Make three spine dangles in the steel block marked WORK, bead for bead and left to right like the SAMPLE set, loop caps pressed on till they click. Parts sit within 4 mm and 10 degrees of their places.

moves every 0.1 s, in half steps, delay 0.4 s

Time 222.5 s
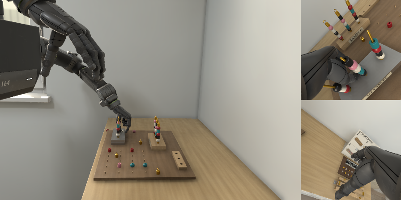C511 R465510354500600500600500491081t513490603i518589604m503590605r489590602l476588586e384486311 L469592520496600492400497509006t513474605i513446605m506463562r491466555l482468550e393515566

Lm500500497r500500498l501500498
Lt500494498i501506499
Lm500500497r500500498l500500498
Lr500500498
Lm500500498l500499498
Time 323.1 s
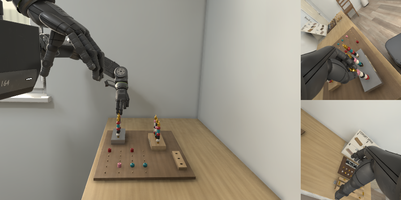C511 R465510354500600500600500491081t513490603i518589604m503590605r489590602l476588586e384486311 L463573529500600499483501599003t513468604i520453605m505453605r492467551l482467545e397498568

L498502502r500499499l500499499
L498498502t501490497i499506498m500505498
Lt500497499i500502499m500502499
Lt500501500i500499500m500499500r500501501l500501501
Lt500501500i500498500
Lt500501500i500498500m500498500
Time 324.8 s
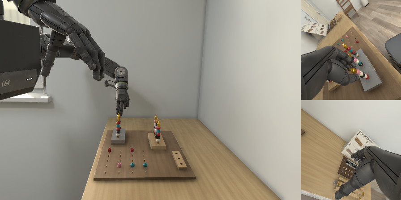C511 R465510355500600500600500491081t513490603i518589604m503590605r489590602l476588586e384486311 L463573529500600499483501599015t512474604i520446605m505447605r492467552l482467547e397498568

Ll500500501
L498496498l500500501
L498492498
Lt500496500i500505500m500504500
L496494500
L496496500t500496500i500506500m500504500
Lt500496500i500506500m500504500
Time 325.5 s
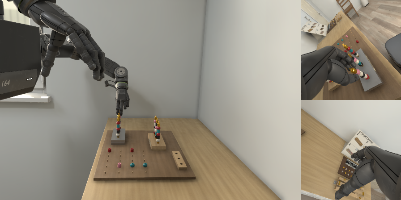C511 R465510355500600500600500491081t513490603i518589604m503590605r489590602l476588586e384486311 L463573529500600499483501599015t512474604i520446605m505447605r492466555l482468549e397498568

Lt500496500i500506500m500505500
Lt500501500m500503500
Lt501495499i499502499m500501499
Lt501492497i499502498m500501498r500500498l500499498
L498496500t501490497i499502498m500503498
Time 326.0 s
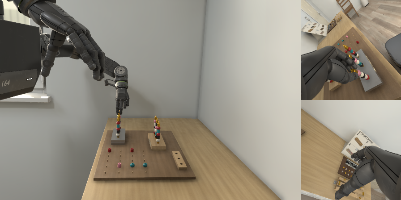C511 R465510355500600500600500491081t513490603i518589604m503590605r489590602l476588586e384486311 L463572529500600499483501599006t512471605i521453606m505451605r492466555l482468550e397497568

L498492500i499504499r500500497
L498488498t500493498l500500498
Li499505499r500500498
hold
L498498500r500499498l500499499
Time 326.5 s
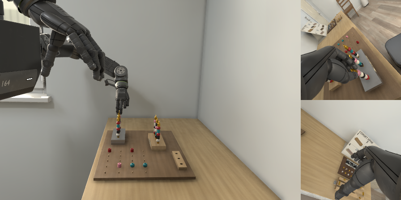C511 R465510355500600500600500491081t513490603i518589604m503590605r489590602l476588586e384486311 L463572529500600499483501599004t513469604i521454605m505452605r492466554l482467548e397497568

hold
hold
L498504500
L498508500t501495499i499503499m500503499
Lt500498500i500501500m500501500
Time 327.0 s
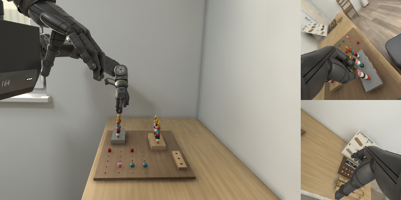C511 R465510355500600500600500491081t513490603i518589604m503590605r489590602l476588586e384486311 L463570529500600499483501599004t512470604i521454606m505452605r492466551l482466546e396497568

Lt500501500i500499500m500499500
Li500499500m500498500
Lt500502500i500498500m500498500
Lt500502500i500497500m500497500
Lt500505500i500493500m500495500r500500501l500500501
Lt500503500i499493500m500496500r500500502
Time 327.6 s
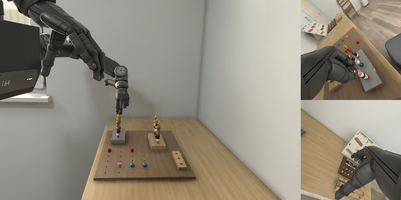C511 R465510355500600500600500491081t513490603i518589604m503590605r489590602l476588586e384486311 L463571529500600499483501599006t512471605i521454606m505451606r492466550l482466546e397497568

Li499495500m500498500l500500502
Li499498499r500500502
hold
Lr500500502l500500501
Ll500500501
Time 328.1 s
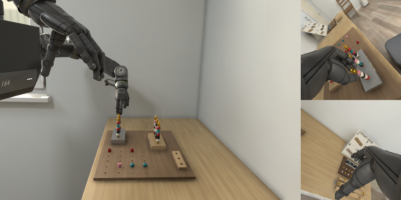C511 R465510355500600500600500491081t513490603i518589604m503590605r489590602l476588586e384486311 L463571529500600499483501599014t512474605i521449606m505447605r492466551l482466546e397497568

Lr500500502
Ll501501502
hold
Ll500501501
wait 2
L498484498l501500500
L498466498500498500500t500502500i500498500m500498500
L498438500500488500500t500508500i500492500m500492500
L495420505500476500500t500513500i500487500m500487500
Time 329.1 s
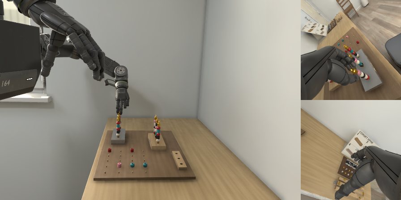C511 R465510355500600500600500491081t513490603i518589604m503590605r489590602l476588586e384486311 L463571529500600499483501599017t512475605i520446605m505446605r492466555l482467550e397497568

L484426514500464500500t501517500i500484500m500484500e451430498
L473446524500456500500t501515500i500486500m500486500e447424492
L469472528500452500500
L473488527500452500500
L475498525500452500500
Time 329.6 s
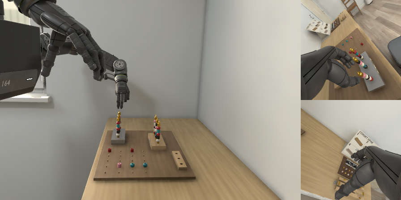C511 R465510355500600500600500491081t513490603i518589604m503590605r489590602l476588586e384486311 L463564529500600500478500598030t512482605i520439605m505439606r492466555l483467550e394492568

L475502525500452500500
L473506526500452500500
L471508528500452500500
L469510530500452500500
L468510532500452500500
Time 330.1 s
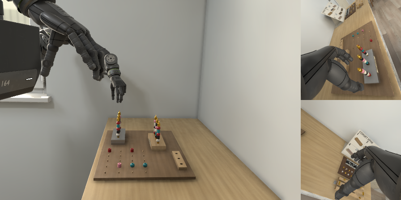C511 R465510355500600500600500491081t513490603i518589604m503590605r489590602l476588586e384486311 L458557534500600500445500584059t513497605i520425605m505425606r492466555l483467550e384478566

L468510532502454500500
L469510530502458500500
L475508523502466500500
L482506516500474500500
L489502509
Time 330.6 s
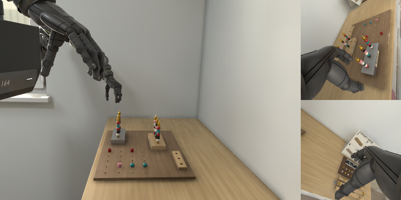C511 R465510355500600500600500491081t513490603i518589604m503590605r489590602l476588586e384486311 L452559540500600499420500560059t513497605i520425605m505425606r492466555l483467550e378470563

hold
hold
hold
hold
hold
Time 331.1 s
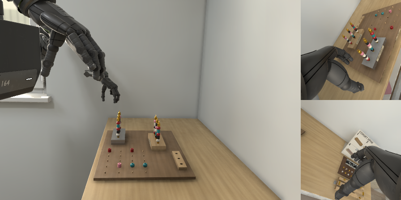C511 R465510354500600500600500491081t513490603i518589604m503590605r489590602l476588586e384486311 L448560544500600500409500542059t513497605i520425605m505425606r492466555l483467550e375465560

L498500498
L496500499
hold
hold
hold
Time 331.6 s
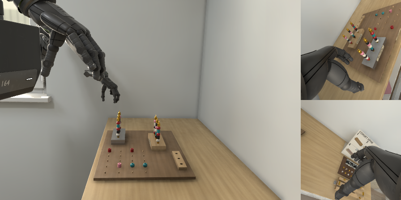C511 R465510355500600500600500491081t513490603i518589604m503590605r489590602l476588586e384486311 L448560544500600500409500542059t513497605i520425605m505425606r492466555l483467550e375465560

hold
hold
hold
hold
hold
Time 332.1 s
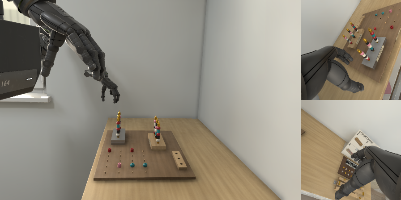C511 R465510355500600500600500491081t513490603i518589604m503590605r489590602l476588586e384486311 L448561544500600500409500542059t513497605i520425605m505425606r492466555l483467550e375465560

done
